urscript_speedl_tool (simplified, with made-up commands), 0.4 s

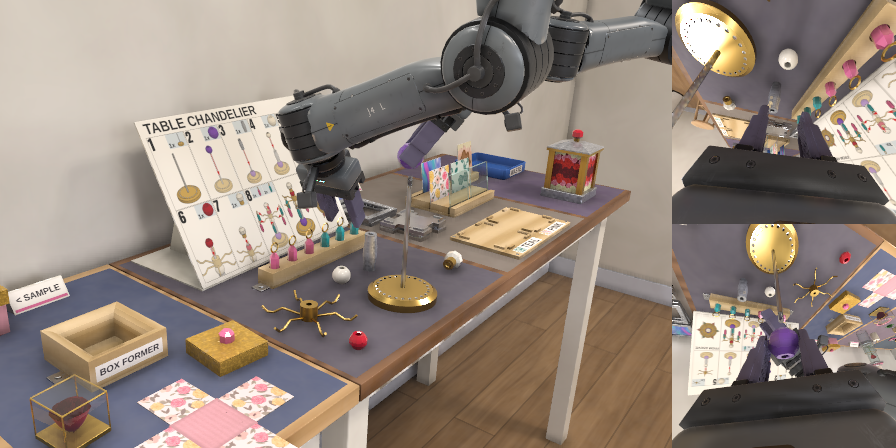R 124 236 976, -56 82 8, -15 0 -99, 41. L 25 362 1041, 28 85 46, -85 0 52, 42. Base. Camera 483, 1 34 94, 100 -3 0

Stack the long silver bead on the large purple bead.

right: speedl(in_tool([0.000, 0.000, 0.000, 0.00, 0.00, 0.00]), a=5)
right: rq_move(172)
left: speedl(in_tool([-0.011, -0.024, 0.069, 0.17, -0.10, 0.24]), a=5)
left: rq_move(141)
set_base([0.000, 0.000, 0.000])
